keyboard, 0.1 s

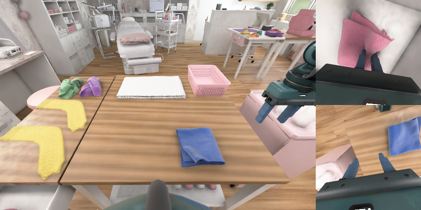R 359 290 277, 0 100 0, -100 0 1, 60. L -564 604 40, 0 100 1, -100 0 -1, 17. Base. Head 0 40. Camera 1280, 0 64 77, 100 0 0

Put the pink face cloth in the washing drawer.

L> a3 z36
